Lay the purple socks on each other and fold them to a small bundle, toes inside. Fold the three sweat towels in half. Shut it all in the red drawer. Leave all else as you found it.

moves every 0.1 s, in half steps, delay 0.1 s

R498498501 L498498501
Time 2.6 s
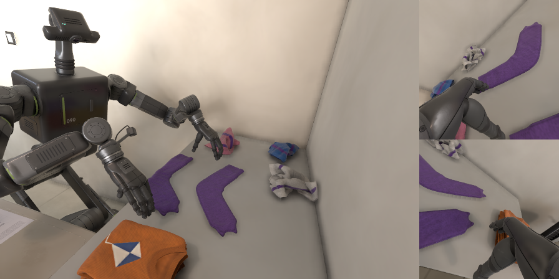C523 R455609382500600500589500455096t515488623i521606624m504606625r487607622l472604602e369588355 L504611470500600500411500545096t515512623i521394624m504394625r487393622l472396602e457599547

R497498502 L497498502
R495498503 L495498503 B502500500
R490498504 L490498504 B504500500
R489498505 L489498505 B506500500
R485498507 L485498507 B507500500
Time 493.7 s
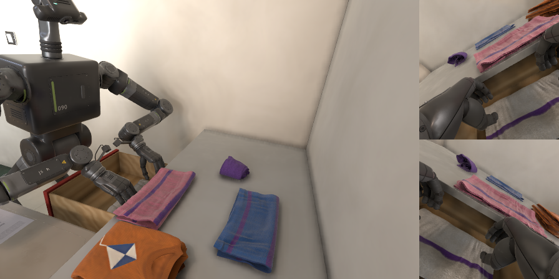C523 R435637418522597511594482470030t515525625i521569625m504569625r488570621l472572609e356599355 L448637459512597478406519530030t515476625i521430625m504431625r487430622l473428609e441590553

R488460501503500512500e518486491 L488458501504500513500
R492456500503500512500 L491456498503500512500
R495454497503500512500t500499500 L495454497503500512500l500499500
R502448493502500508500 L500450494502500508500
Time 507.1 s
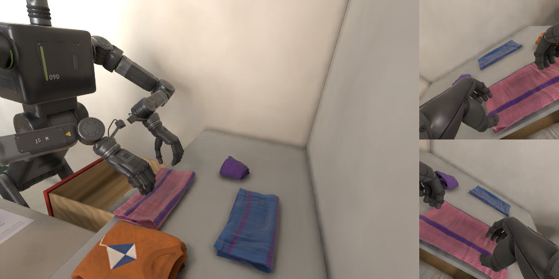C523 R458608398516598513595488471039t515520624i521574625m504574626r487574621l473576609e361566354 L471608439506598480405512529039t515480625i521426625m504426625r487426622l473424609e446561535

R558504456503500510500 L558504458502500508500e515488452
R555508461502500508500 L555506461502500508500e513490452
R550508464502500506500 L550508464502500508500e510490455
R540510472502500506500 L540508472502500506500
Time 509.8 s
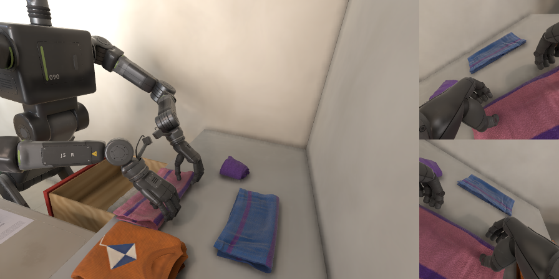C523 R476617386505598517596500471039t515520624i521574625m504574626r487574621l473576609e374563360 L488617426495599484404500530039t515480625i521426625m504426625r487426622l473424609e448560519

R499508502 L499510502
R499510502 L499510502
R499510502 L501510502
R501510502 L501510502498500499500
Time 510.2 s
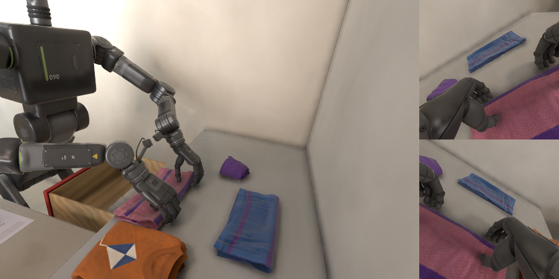C523 R476619386505598517596500470039t515520624i521574625m504574626r487574621l473576609e374564360 L488619427495599484404500530039t515480625i521426625m504426625r487426622l473424609e448561519

R501510502498500501500 L501510502
R499512502 L499510502
R498496501500500500500t501501500 L498498501t499499500
hold
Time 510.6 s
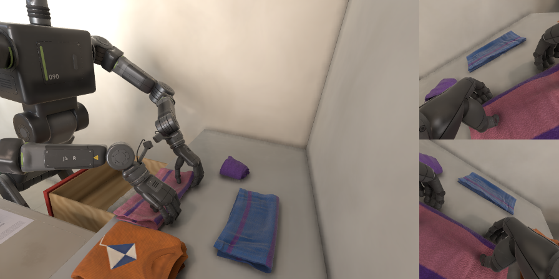C523 R476619386505599516596500471039t514520624i521574625m504574626r487574621l473576609e375564361 L488620427495598483404500530039t516480624i521426625m504426625r487426622l473424609e447562519

L500498500t499499500
hold
Rt501501500
hold
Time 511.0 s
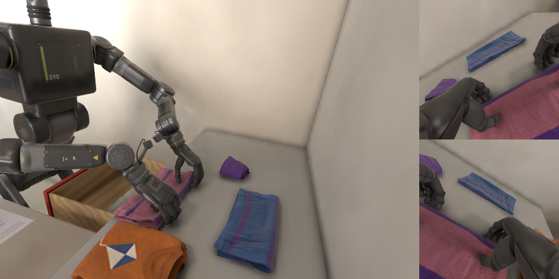C523 R476619386505598517596500471039t515520624i521574625m504574626r487574621l473576609e375564361 L488620426495598483404500530039t515481625i521426625m504426625r487426622l473424609e447562519

R498500501 L499500502
R499502502 L499502502
R499502502
R499502502 L498504501
R499504502 Lt500498500
hold
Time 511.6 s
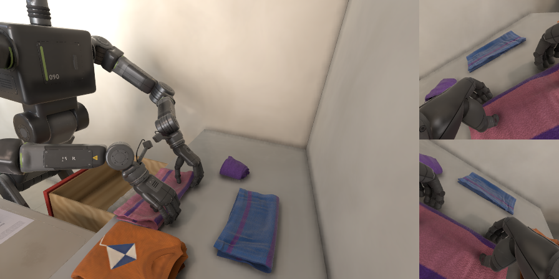C523 R476620386505598517596500471039t515520624i521574625m504574626r487574621l473576609e375565361 L488620426495598483404500530039t515480624i521426625m504426625r487426622l473424609e447562519

hold
R499504502
Rt500502500i500499500m500499500r500495500l500495500 Lt500496500i500502500m500501500r500505500l499504500
R497506503t501509499i500495499m500497499r500494500l500494500 L498504501t501488498i500506499m500503499r500506500l499506500
R495506504t500504500i500495500m500495500r500497500l500496500 L496504501t502479495i499511498m500506499
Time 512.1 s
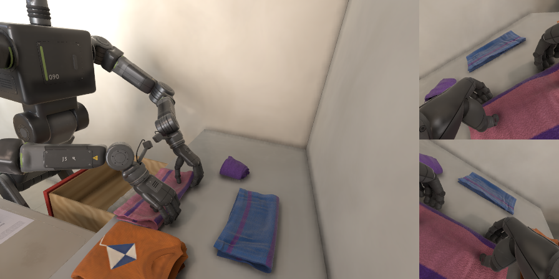C523 R476620386505598517596500471037t515521624i521573625m504573625r487571621l473572609e375565361 L488620426495598483404500530035t515478624i521428625m504427625r487429622l472427609e447562519

R495504504t501505499i500497499m500498499r500497500l500497500 L495504504t502476493i499512497m500507498r500504500l500504500
R494504502t500499500i500500501m500499500 L495504504i500509498m500506499r500503500l500503500
R494504502t500499500r500496500l500497500 L495502504t500489497i500507499m500506499r500504500l500504500
R492504502t500508499i499495500m500497500r500496500l500497500 L494502502r500504500l500504500
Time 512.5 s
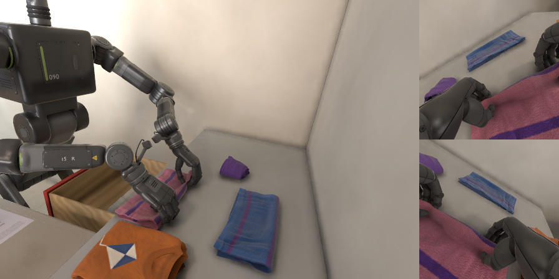C523 R475620386505598517596500471031t516525624i521570626m504570625r488568621l473569609e374565360 L487620427495598483404501530008t517459619i521438623m504434624r487434622l472432609e447562519

R493504504t501516496i499490497m500495499 L494502502i500506499m500504500r500504500l500504500
R493504504t502521494i499488496m500493498l500498500 L492504502t500492497i500508498m501505499r500504500l500504500
R495504504t501518495i500491498m500494499r500498500l500497500 L492504502r500503500
R496502501i500494499r500497500l500497500 L492506502t500492497r500503500l500502500
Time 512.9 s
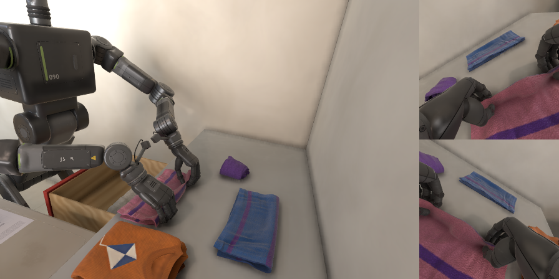C523 R474620387505598517596500471006t517541620i520561623m504564623r488565621l473567609e373565360 L487620427496598482404501529005t517458620i521439624m504437624r487438622l472437609e447563520

R494502502t500507498i500494499m500496500r500496500l500496500 L492506502t500491497i500508498m500504499l500502500
R492502502t500508497i500492498m500496499r500496500l500496500 L490506503
R493502504m500496499r500496500 L490504503i499509498r500502500
R493504504t500509497i500491498m500496499l500497500 L490506503t500491497i499510497m500505499l500501500
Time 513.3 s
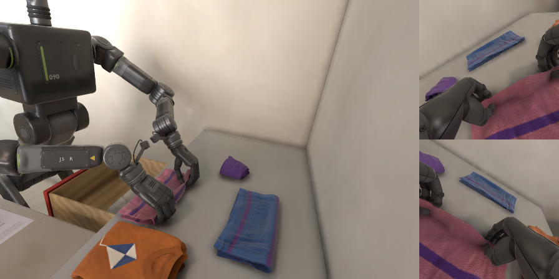C523 R473620387506598517596500471003t517542620i521560624m504561624r488560621l472562609e373566360 L486620427496598482404501529004t517457620i521438624m504438624r487440622l472438609e447563520

R493504504r500497500 L490506503t500490497l500501500
R492506502t500510497m500496500l500498500 Ll500502500
Ri499490497m500496499r500497500l500498500 Lt501489496i500511497m500505498r500502500
Rt500511496m500495499l500498500 L495506504m500506498
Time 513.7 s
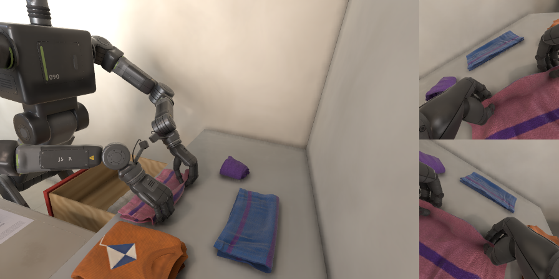C523 R473620387506598517596499471002t517543621i521560625m504559624r488558622l472559609e372566360 L485620427496598482404501529004t517457621i521438625m504438625r487441622l472440609e446563520

Ri500488497r500497500l500498500 Ll500501500
Li499512496
Rt501512495i500488496m501495498l500498500 L496506501t500489495r500501499l500501500
Ri499488496r500499500
Rt500513495r500499500
hold
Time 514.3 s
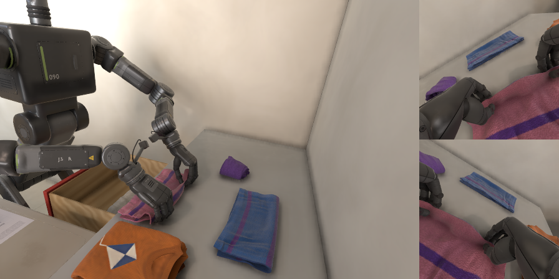C523 R473620387506598517596499471001t517543621i521560625m504558624r487555622l472556609e372566360 L485620427496598482404501529003t517457621i520439625m504439625r487443621l473442609e446563520

Rr500499500 L497504503
R494496502t500513495i499487496m500495499r500499500l500499500 L495496504502500501500
R495486504499500502500 L495484504
R495472504m500494498r500499500 L496470501
R497458503t501515494i499486495m500494498r500498500l500499500 L496458501t501488495
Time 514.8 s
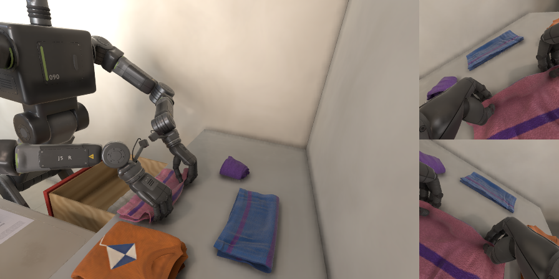C523 R472618387505599516596500471001t517542622i521559626m504557625r487554622l472555609e372565359 L485618427495598483404500529003t517457621i520439625m504439625r487443621l473442609e447562521

R497452503l500499500 L497454503501500502500
R497454503 L497454503
R497460503l500499500 L498460501r501501500
R499466502m501494498r500499500 L498466501502500499500
